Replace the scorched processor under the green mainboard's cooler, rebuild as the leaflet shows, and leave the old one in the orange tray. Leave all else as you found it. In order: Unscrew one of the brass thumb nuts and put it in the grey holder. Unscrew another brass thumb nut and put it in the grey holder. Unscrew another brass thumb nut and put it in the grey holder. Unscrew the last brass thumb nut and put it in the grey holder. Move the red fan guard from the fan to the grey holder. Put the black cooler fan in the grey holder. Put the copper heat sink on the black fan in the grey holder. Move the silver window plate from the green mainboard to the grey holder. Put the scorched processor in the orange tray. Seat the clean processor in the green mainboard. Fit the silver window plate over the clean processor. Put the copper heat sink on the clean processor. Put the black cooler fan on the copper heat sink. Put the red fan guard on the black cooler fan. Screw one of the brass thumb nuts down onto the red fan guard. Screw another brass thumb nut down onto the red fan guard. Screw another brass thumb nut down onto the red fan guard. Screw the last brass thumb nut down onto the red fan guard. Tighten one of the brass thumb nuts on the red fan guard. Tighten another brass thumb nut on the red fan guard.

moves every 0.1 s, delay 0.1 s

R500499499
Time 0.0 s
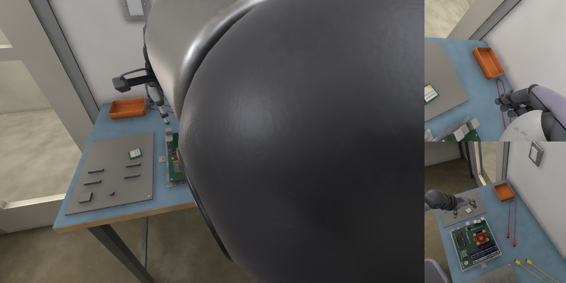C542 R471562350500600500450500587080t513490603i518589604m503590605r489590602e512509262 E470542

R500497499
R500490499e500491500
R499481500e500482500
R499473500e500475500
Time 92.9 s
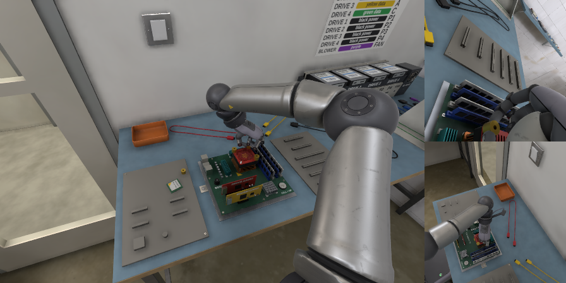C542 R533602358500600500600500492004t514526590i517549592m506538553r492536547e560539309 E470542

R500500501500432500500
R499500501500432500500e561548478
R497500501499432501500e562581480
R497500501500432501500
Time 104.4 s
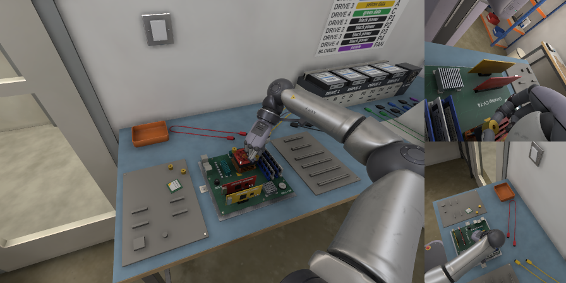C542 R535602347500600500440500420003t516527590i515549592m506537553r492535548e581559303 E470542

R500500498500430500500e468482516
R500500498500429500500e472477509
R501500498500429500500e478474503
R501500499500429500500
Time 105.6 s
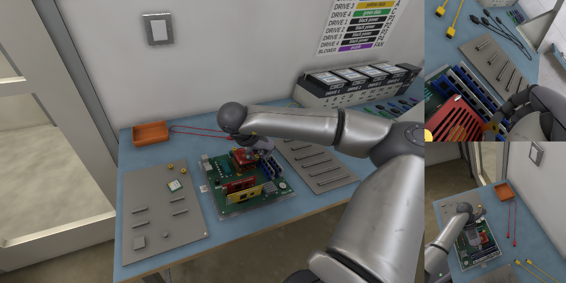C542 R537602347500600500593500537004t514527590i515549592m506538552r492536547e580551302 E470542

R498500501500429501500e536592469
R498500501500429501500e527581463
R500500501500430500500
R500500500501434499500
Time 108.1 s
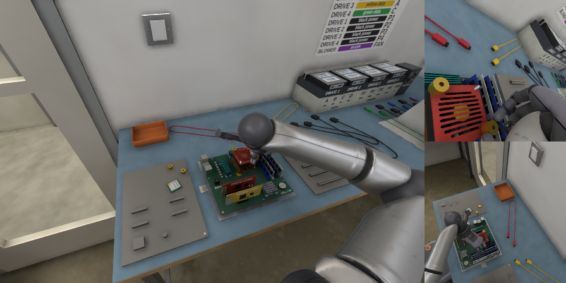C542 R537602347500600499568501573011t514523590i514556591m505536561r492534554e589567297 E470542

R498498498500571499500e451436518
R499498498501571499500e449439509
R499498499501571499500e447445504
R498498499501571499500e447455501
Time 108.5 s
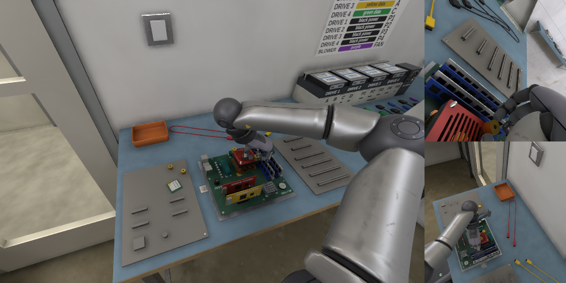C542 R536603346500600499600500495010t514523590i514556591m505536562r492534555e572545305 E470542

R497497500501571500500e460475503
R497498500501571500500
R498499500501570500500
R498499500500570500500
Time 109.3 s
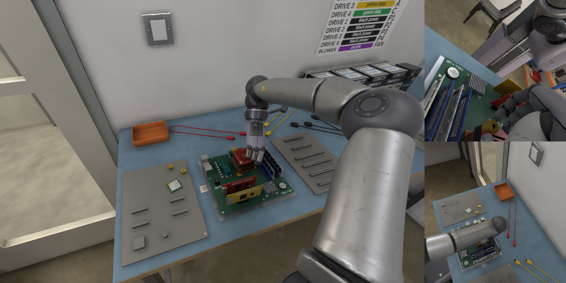C542 R535602347501600501477501403010t514523590i514556591m505536562r492534555e566539306 E470542

R500499500500570500500e568577471
R498499500500569500500
R497499500500568501500e536600472
R497499501500563501500e520578474
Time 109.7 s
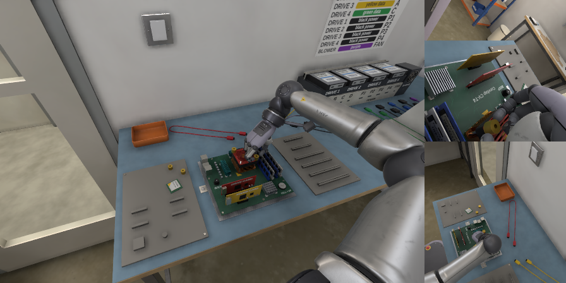C542 R536602347501600501411502454010t514523590i514556591m505536562r492534555e589563296 E470542

R502500501499557501500e514551472
R503498500500544501500
R502498499500530501500
R500499500500516500500
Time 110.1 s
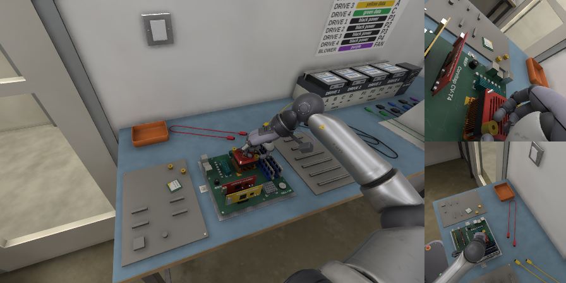C542 R535602348500600500402500522010t514523590i514556591m505536562r492534555e595585287 E470542

hold
hold
hold
R499500499t500503500i500497500
R499501499t500505500i500495500
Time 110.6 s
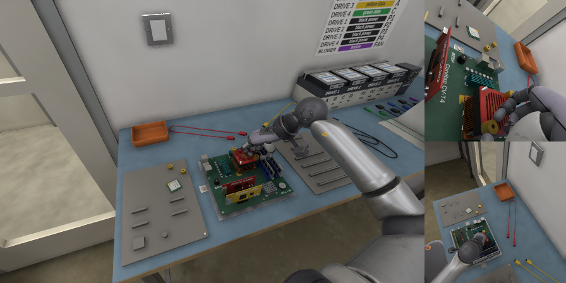C542 R536602348500600500406500535010t514523590i514556591m505536562r492534555e595588286 E470542

hold
Ri500495500
Rt500497500i500495500
R499500499500498500500t500497500i500499500
R499500499500491500500t501502499i501497498
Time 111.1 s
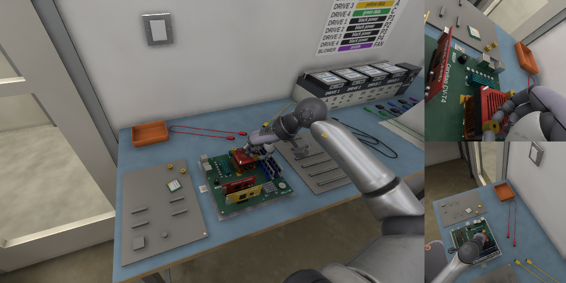C542 R536602348500600500406500535005t514526591i515551592m505536562r492534555e595588286 E470542

R499500499500481500500t501507497i501494496m500500498r500500498
R499499499500468500500t501509496i502492495m500500497
R498499499500456500500t500505497i501493496r500500497
R498499498500444500500t500506498m500500497
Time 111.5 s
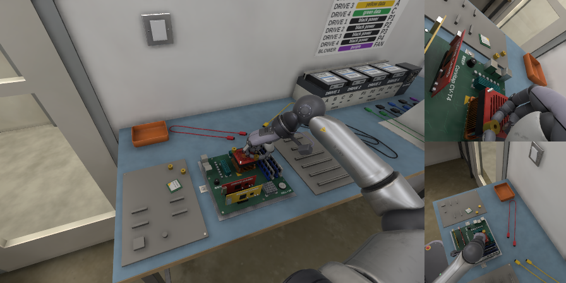C542 R535603348500600500401500515003t515527590i515550591m505536560r492534554e595584288 E470542

R498499498500436500500t500506497i501492495r500500498
R499499498500432500500t501507497i502492496m501500497r500500498
R499499498500430500500t501509497i502490496r500500498
R499499498500430500500e457466532
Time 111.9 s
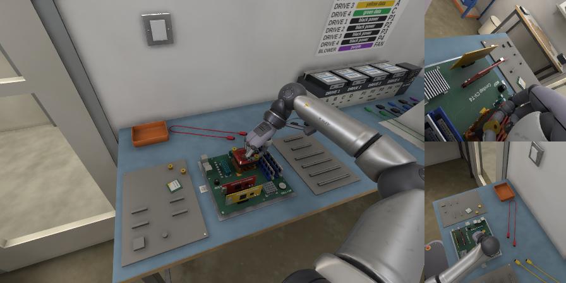C542 R535603347501600500417500445003t515527590i515550591m505536557r492534551e587565298 E470542

R500499497500429501500i501490495m500500498r500501498
R500499498500429501500
R500499498500429500500e467472511
R500500498500430500500m500501499r500501498e468460502
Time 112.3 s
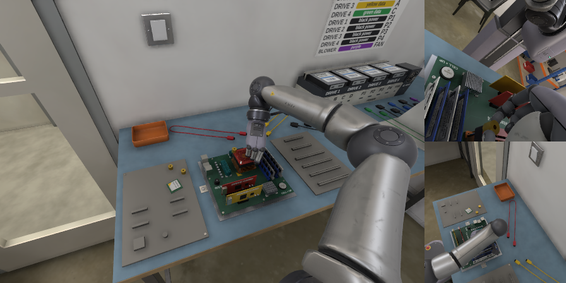C542 R535602347500600500489500401003t515527590i515549592m506536555r492535549e573555308 E470542

R500499498500430500500e469450493
R501499499500430500500e471447484
R502499499500429500500e482455479
R502499500500429500500
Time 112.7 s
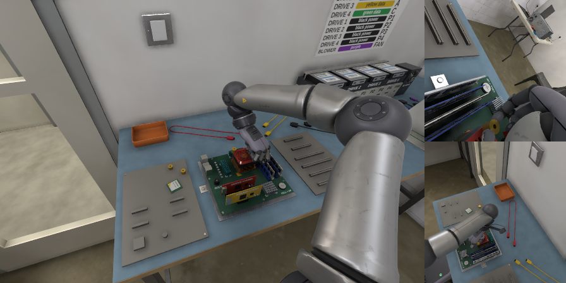C542 R535603346500600500568500427003t515527590i515549592m506537554r492535547e562539308 E470542

R502499500500429500500
R502499500500430500500
R501499501500432500500e545511477
R500499500500443500500e546523481
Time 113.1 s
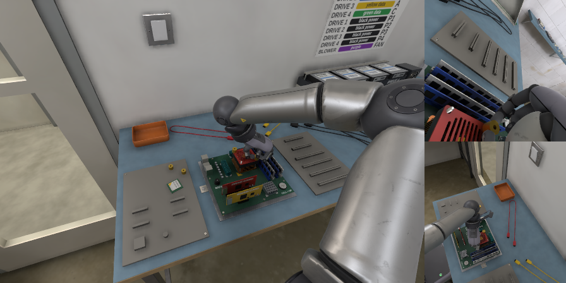C542 R537602347500600500600500506003t515527591i515549592m506537554r492536547e567532300 E470542

R499499500499455500500e550551492
R499499500500464500500
R499499500500468500500
R498500500500463501500
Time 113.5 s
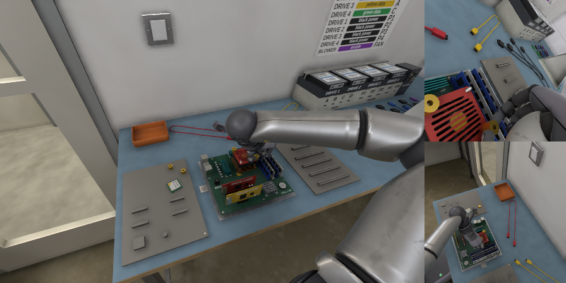C542 R537602347501600499577500563003t515527591i515549592m506537554r492536547e583547295 E470542

R498500501500454501500e524600486
R498500501500445501500e516589477
R500500501500438500500e514563467
R500500501500436499500e512540467
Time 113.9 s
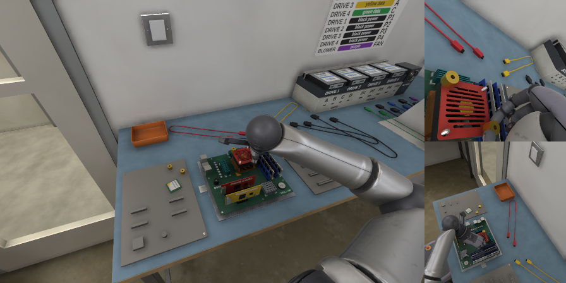C542 R535602347499600499534501594003t514528591i515550592m506537554r492536547e592580292 E470542

R500500501501440500500
R499500501501449500500
R499499501501462500500
R499499500500474500500e502499496
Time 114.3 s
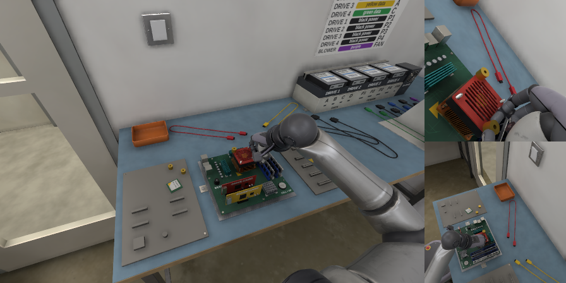C542 R536602348500600500462500592003t515527591i515549592m506537554r492536547e596592283 E470542

hold
R499499500500495500500
hold
hold
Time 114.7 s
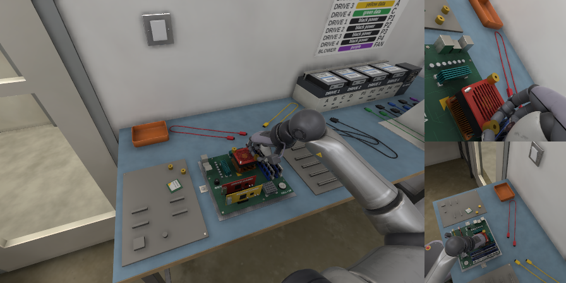C542 R536602348500600500442500581003t515527591i515549592m506537554r492536547e596592282 E470542

Rt499508496m500501499r500501500
R499499500500502500500t500503498i501496498
R500498500500509500500t500499500i500501500m500499500r500499500
R500498499500519500500t500498500i500502500m500499501r500499500
R500499499500532500500t500497500i500503500
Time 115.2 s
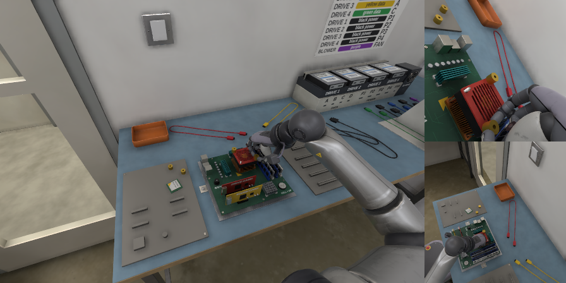C542 R536602348500600500445500583004t515526591i515550592m506538553r492536547e596592282 E470542

R500500499500543500500t500496500i500504500
R499500498500555500500t500497500i499504500
R499499498500564500500t499499500i499504500m500500503r500499503
R499499498500569500500m500500505r500499504
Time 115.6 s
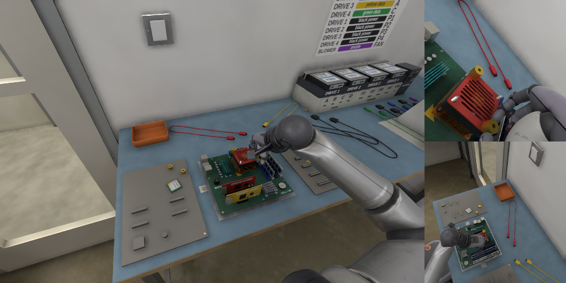C542 R536602347500600499490501599010t515523591i515554592m506537554r492535547e596587284 E470542

R499499499501571500500m500500505r500499506
R499499499501571499500i500500499m500500505r500499505
R498499498501571499500r500500504e460442535
R498499498500571499500m500500503e457445528
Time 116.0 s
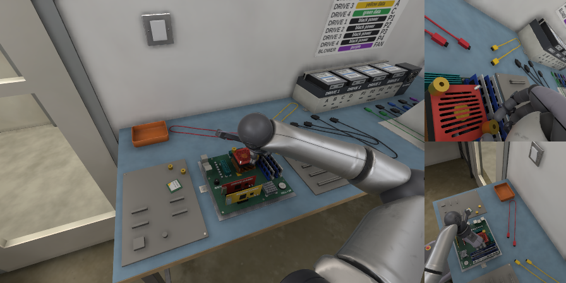C542 R536602347500600499568501573011t514523591i514556592m506537560r492534553e589567298 E470542

R498499498500571499500e455446520
R498498499500571499500r500500501e454447512
R498498499501570499500e453449506
R498498499501571499500e452454501
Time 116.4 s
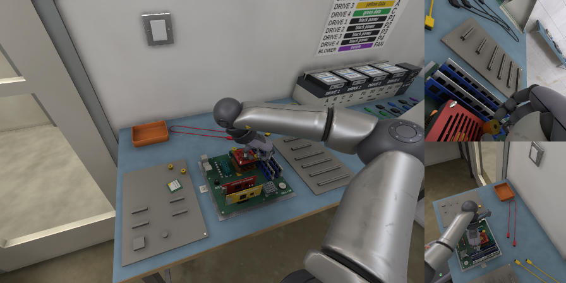C542 R536603346500600498600500494011t514523591i514556591m506537562r492534555e573548306 E470542

R498498499501571500500e458466500
R498497500501571500500
R497498500501570500500
R498499500500570500500
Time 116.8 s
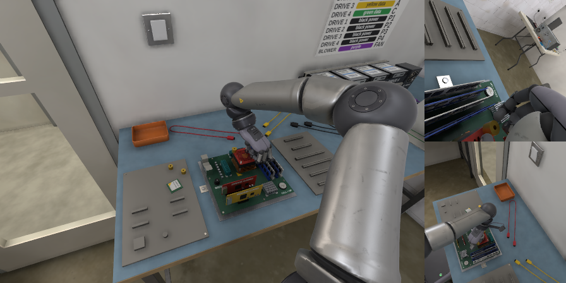C542 R536602346500600500559500420011t514523591i514556591m506537562r492534555e559535306 E470542

R499500500500570500500e526513496
R499499500500570500500e544523490
R499499500500570500500e560538483
R500499500500570500500e569557476
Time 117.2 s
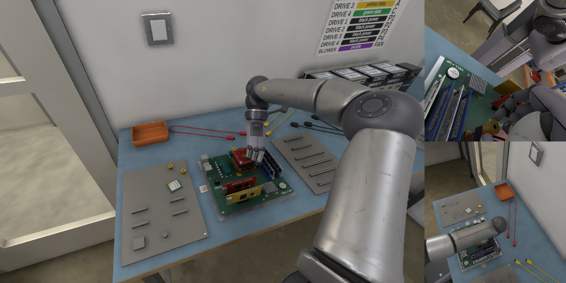C542 R535602347501600501477501403011t514523591i514556591m506537562r492534555e566540305 E470542

R500499500500570500500e567578471
R498499500500569501500
R497499500500568501500e535594472
R497499501500563501500e520574473
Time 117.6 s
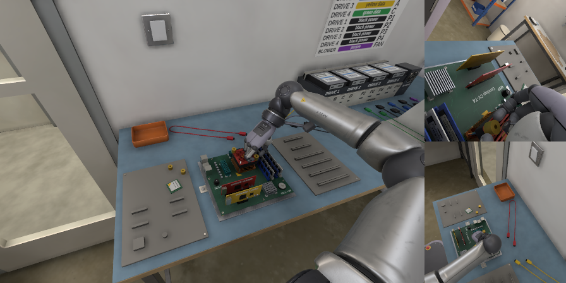C542 R536602347501600500411501454011t514523591i514556591m506537562r492534555e589564296 E470542

R502500501499557500500e514547473
R504498500500545501500
R502498499500531500500
R500499500500517500500
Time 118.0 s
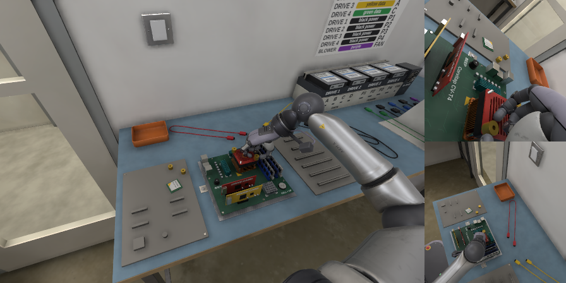C542 R535602348500600500402500521011t514523591i514556591m506537562r492534555e595585287 E470542

hold
hold
R499500499500500500500
hold
Rt500503500i500497500
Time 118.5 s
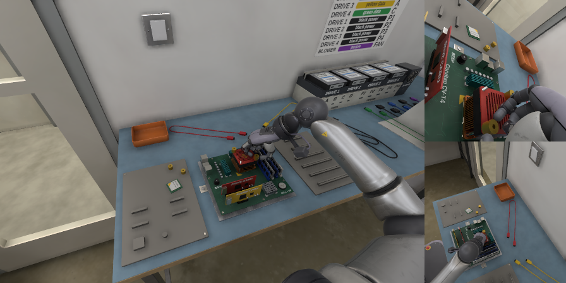C542 R536602348500600500407500536011t514523591i514556591m506537562r492534555e596587285 E470542

Rt500505500i500495500
R499501500
R499501500500499500500i500495500
Rt500497500i500495500
